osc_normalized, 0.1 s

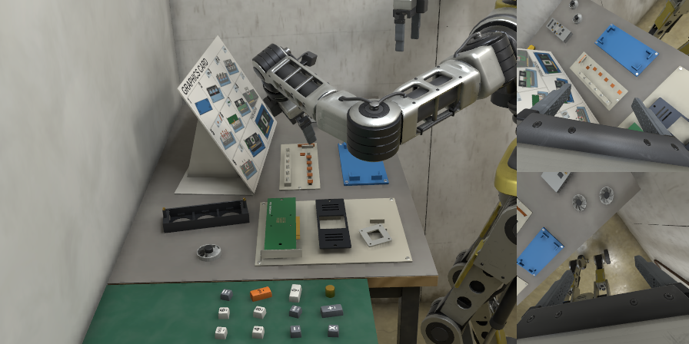R 346 -207 235, 0 0 -100, 0 -100 0, 110. L 438 254 173, 8 -57 -82, -81 44 -39, 110. Base. Camera -186 1391 722, 48 -75 -46, -86 -51 -7

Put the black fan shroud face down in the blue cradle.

[0.000, 0.000, 0.000, 0.000, 0.000, 0.000, -1.00, -0.006, 0.155, -0.048, 0.150, -0.022, -0.065, -1.00, 0.000, 0.000, 0.000]
